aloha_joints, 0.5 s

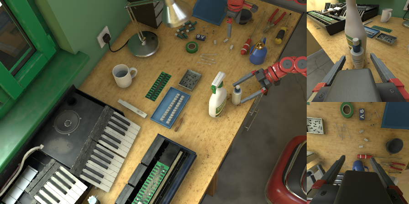R joints 45 33 -29 1 9 -34 15, 678 -181 180, 0 0 -100, 0 -100 0, 80. L joints -40 5 -16 24 -95 -31 70, 528 57 73, 60 65 -47, 74 -68 1, 80. Torso joints 649. Camera 269 875 1527, 34 -36 -87, -85 -52 -12
[-0.706, 0.085, -0.280, 0.421, -1.655, -0.549, 1.223, 1.00, 0.780, 0.584, -0.505, 0.025, 0.156, -0.588, 0.254, 1.00, 0.649]

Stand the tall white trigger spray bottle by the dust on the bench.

[-0.784, 0.121, -0.297, 0.503, -1.757, -0.555, 0.830, 0.54, 0.778, 0.584, -0.504, 0.024, 0.156, -0.588, 0.254, 1.00, 0.649]
